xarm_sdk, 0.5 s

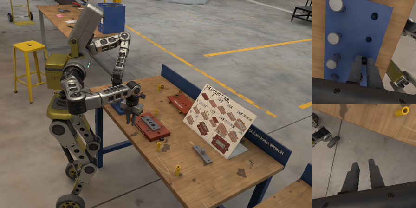R 375 -359 192, 0 0 -100, 87 -50 0, 21. L 287 90 46, 0 -1 -100, -89 -46 0, 12. Base. Camera 322 -1542 1032, 13 85 -51, 99 -9 10
right.set_servo_cartesian([374.7, -359.5, 191.7, 180.0, 0.2, 60.0])
right.set_gripper_position(159)
left.set_servo_cartesian([286.8, 89.8, 46.1, 179.9, -0.3, -62.3])
left.set_gripper_position(93)
base.move(0.0, 0.0, 0.0)

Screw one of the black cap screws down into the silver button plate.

right.set_servo_cartesian([374.8, -359.5, 191.8, 180.0, 0.2, 60.0])
left.set_servo_cartesian([310.9, 65.8, 97.5, 180.0, -0.5, -36.3])
left.set_gripper_position(0)
